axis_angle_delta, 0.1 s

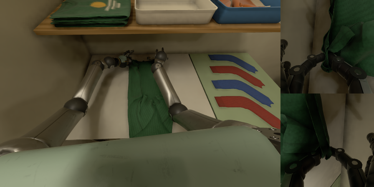R 772 -243 801, 70 -23 -68, 68 -6 73, 0, tips 0 -12 146, 23 78 145, 0 5 147, -23 87 141. L 787 -1 797, 60 -61 -52, -62 6 -78, 0, tips 0 8 146, 23 -78 145, 0 -9 147, -23 -79 145. Base. Head -6 59. Camera 123 -7 1362, 51 -6 -86, -11 -99 0

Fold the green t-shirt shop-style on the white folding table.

right position: 0.1 -0.1 0.0; rotation: 0.70 -0.71 -0.02 0.6; gripper: 1.2; thumb: 0.0 -1.2 -0.2; index: 0.0 2.0 -1.2; middle: 0.0 1.5 -0.2; ring: 0.0 1.3 -1.0
left position: 0.1 0.0 -0.1; gripper: 1.1; thumb: 0.0 1.6 -0.2; index: 0.0 -1.9 -1.1; middle: 0.0 -1.1 -0.2; ring: 0.0 -1.7 -1.0
base: 0.0 0.0 0.0
